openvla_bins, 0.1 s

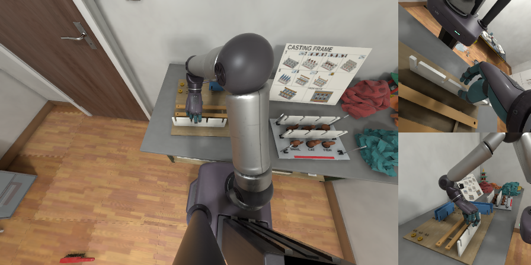R -6 -78 677, 0 44 90, -4 90 -44, 20, tips 14 29 124, 24 64 126, 7 64 126, -10 40 66, -21 39 59. Base. Camera 671, 0 -44 -90

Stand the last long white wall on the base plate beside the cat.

128 130 131 128 128 128 53 128 128 128 128 128 128 128 128 128 128 128 128 128 128 128 128 128 128
